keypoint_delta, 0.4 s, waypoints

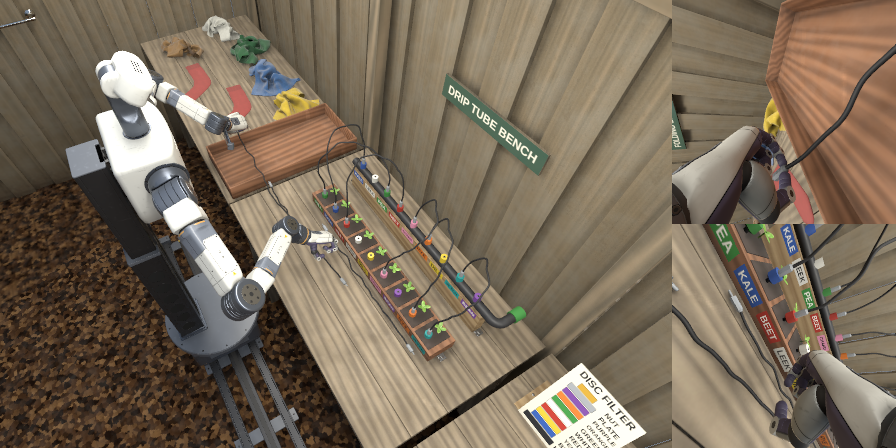R -39 1325 857, 32 88 -35, 80 -5 60, 11, tips 17 28 106, 17 66 108, 6 43 74, -10 40 66, -21 39 60. L -453 1280 1493, -32 79 52, -85 0 -53, 1, tips 18 -35 106, 20 -57 108, 6 -45 62, -10 -43 56, -22 -42 50. Base. Camera 2204, -1 80 60, 100 1 0

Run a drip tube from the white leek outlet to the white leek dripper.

R554504420500502500506501507t499499501i500500500m500500500r500500500l500500500 L500500500504500503496500498t502489495i501513491m500500500r500500500l500500500 B500500500
